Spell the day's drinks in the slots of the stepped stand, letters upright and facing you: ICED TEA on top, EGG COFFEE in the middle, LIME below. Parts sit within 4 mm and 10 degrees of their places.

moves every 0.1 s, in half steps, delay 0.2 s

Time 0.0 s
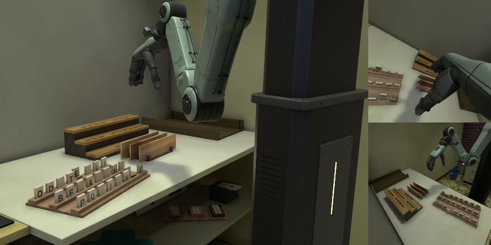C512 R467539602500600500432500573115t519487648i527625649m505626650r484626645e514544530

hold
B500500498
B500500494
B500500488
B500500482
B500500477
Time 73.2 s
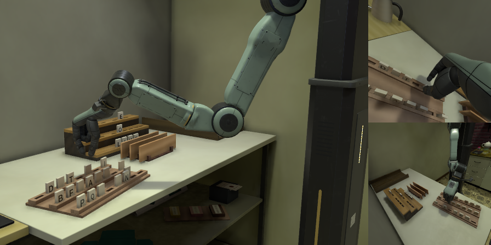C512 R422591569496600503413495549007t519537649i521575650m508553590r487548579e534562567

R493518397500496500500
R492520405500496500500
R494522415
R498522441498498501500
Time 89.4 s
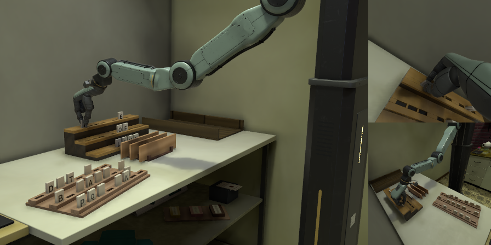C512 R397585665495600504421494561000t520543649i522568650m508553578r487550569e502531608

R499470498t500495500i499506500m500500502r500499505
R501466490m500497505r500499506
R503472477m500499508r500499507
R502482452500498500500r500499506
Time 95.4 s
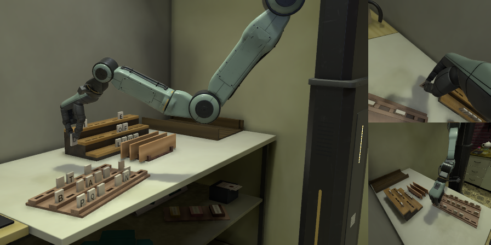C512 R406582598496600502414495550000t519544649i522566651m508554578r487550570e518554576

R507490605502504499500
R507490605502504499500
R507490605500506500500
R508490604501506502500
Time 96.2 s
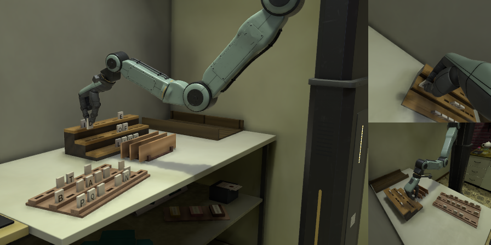C512 R409577645496600503417495556000t519544649i522566651m508554578r487550570e515548596

R508496607502504499500
R507498605502506499500
R506502601501504502500
R506506589501504502500
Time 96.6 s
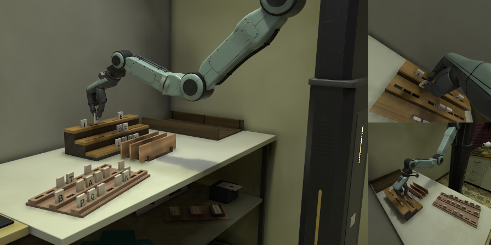C512 R411577669496600503420495559000t519544649i522566651m508554578r487550570e512541607

R505508571t502506498
R503510547
R502514527
R502510511
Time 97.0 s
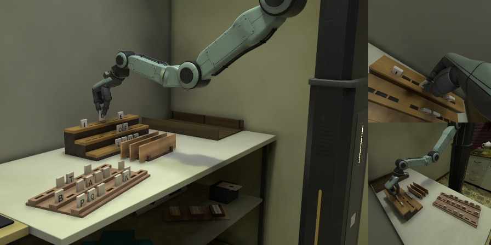C512 R412578687496600503421495561000t519544648i522566651m508554578r487550570e510532618

hold
hold
hold
hold
hold
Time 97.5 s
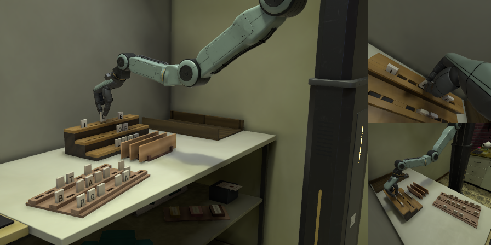C512 R412580689496600503421495561000t519544648i522566651m508554578r487550570e509530620

R499500498
R497500499
hold
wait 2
R500502500499500498500
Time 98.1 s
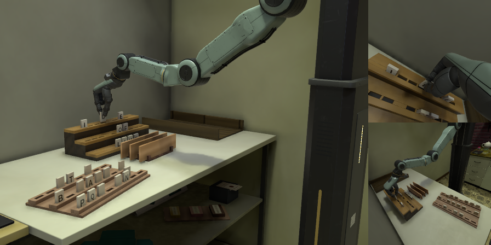C512 R412580689496600503421495561000t519544648i522566651m508554578r487550570e509530620

R499508503498500497500
R499512503498500497500
R501514502
R500510500
hold
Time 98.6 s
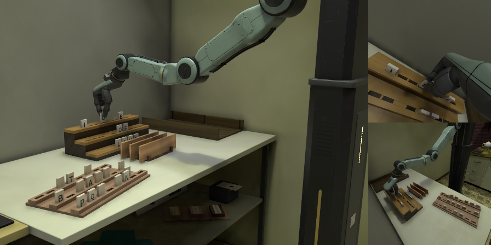C512 R412582690498600502421497561000t519544648i522566651m508554578r487550570e508528621

hold
hold
R500504500t502505499i501494498
R500508500t500502500i500498500
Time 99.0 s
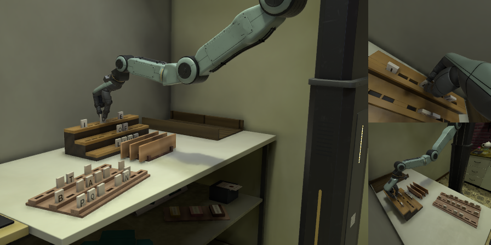C512 R412583690498600502421497561000t519544648i522566651m508554578r487550570e508528621

R500508500t500499500i500501500
R500506500
R500504500i500501499
R500500500t500499500i500501500
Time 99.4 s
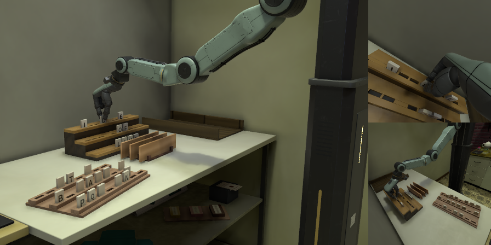C512 R412584690498600502421497561000t519542649i522567651m508554578r487550570e508528621

R500484500t500497500i499503500
R501470497t500493500i499508500m500500502r500499503
R500466488t500495500r500499506
R501472474i499505500m500497506r500499507
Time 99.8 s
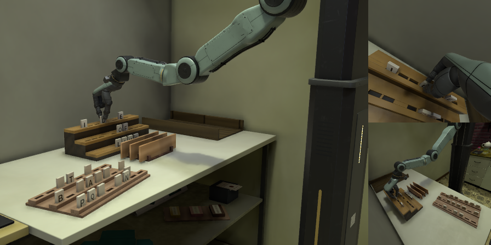C512 R412582690498600502421497561002t519540649i521569651m508554578r487550570e508528621

R500482449500498500500t500501500i500501500m500499505r500499506
R499492424500496500500r500499504
R500498407499496498500m500500503
R500502398499494498500m500500503
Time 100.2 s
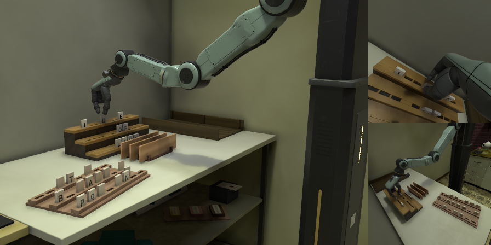C512 R412577681497600502420496560008t519537649i521575651m508552584r487549578e509532617

R500508393500494500500r500500501
R500510393500496500500m500500503
R501512395497496499500m500500503
R499514396497494499500
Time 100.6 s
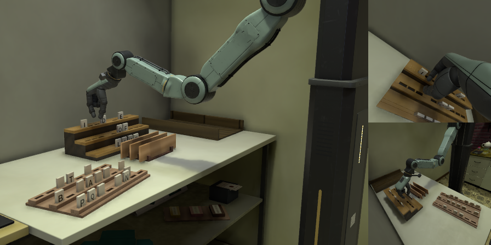C512 R412578659497600503418496557007t519538649i521575650m508552587r487548579e513543605

R499514396500494500500m500501501
R501514395500496500500
R501516395500496500500
R499518396499494498500
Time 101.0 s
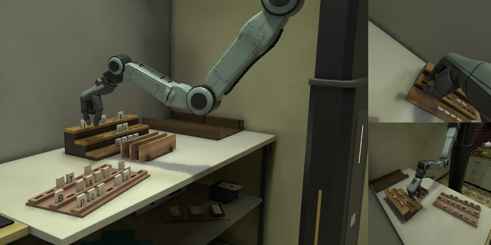C512 R412581636496600503416495554007t519538649i521575650m508552590r487548580e517550594

R499518396497494499500
R500518398498494501500
R502520397
R500520398500496500500
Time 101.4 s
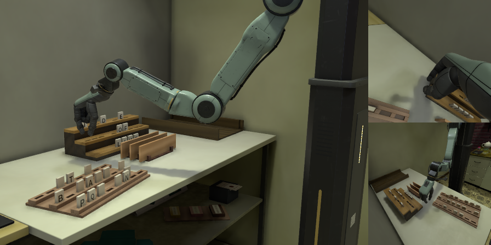C512 R412584612496600502414496551007t519538649i521575650m508553590r487548580e521555583

R500522398500494500500
R500524398
R500526398498496501500
R499528401500494500500
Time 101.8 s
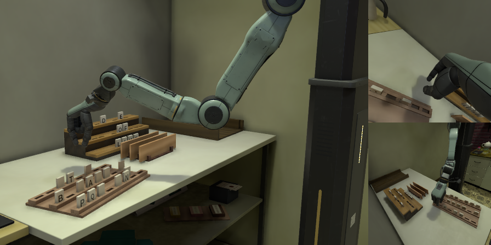C512 R412589590496600503413495548007t519538649i521575650m508553590r487548580e525558574

R500530409
R500532421498496501500
R500528444
R501524467
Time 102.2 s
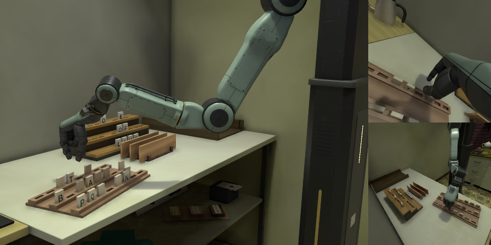C512 R412595568495600503411495546007t519538649i521575650m508553590r487548580e526559566

R502514487
R501504497
hold
hold
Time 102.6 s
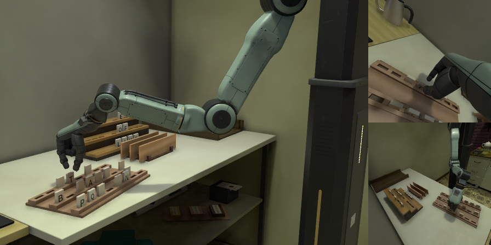C512 R412600562495600502411495545007t519538649i521575650m508553590r487548580e527559564

hold
hold
R501500502
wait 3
R500510496502498499500
R498522492t500501500i500497500
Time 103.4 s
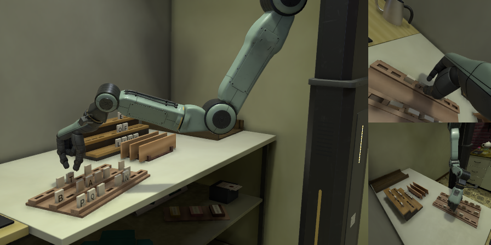C512 R412600562495600502411495545007t519538649i521575650m508553590r487548580e528559564

R495526491t500505500i500494500
R497524495
R499518498t500505500i501494500
R500510500t500504500i501494500
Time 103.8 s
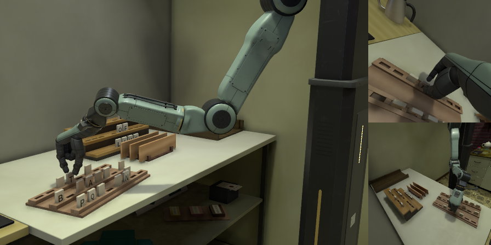C512 R411604561496600503410495544005t519539649i521572651m508553590r487548580e527559563

R500504500t500504500i501494500
R502504499t500501500i500497499
Rt501505498i501493497m500500498r500500498
R500498500t501506498i501493497m500499496r500500496
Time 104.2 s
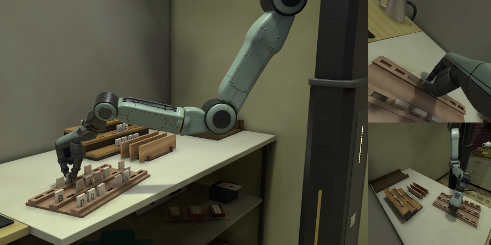C512 R411606561495600503410495544000t519543649i522567651m508553590r487548580e527559563

R500488500t501508497i501496497
R501476502t501508498i501498498m500500496r500500496
R502468511t501508498m500500496r500500497
R501464525i501494498m500500496r500500497
